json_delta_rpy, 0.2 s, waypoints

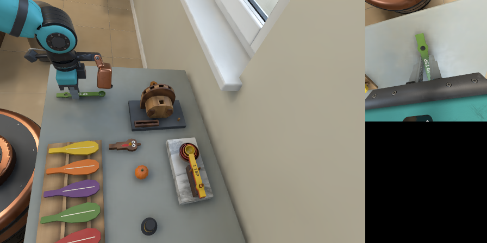R 426 124 762, 6 1 -100, -12 99 1, 15. Camera 577 -365 1322, 29 55 -78, 96 -12 27

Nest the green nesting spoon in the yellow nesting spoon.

{"arm": {"position": {"x": 0.5, "y": -0.9, "z": 52.8}, "rotation": {"roll": -0.5, "pitch": 0.0, "yaw": -0.5}, "grip": 0.00}}
